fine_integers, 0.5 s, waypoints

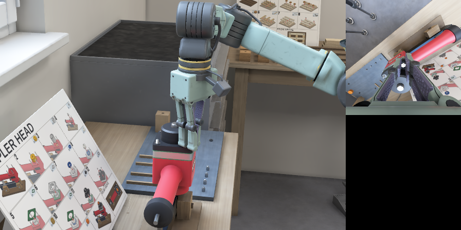R 677 201 199, 0 0 -100, 77 63 0, 10. Base. Camera 843 1219 628, -11 -93 -34, -99 11 3
67747,20052,19945,-13457,-28364,32,960,0,0,0

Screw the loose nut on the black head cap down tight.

67527,19718,20044,-5919,-30846,-3,2460,11,1,0
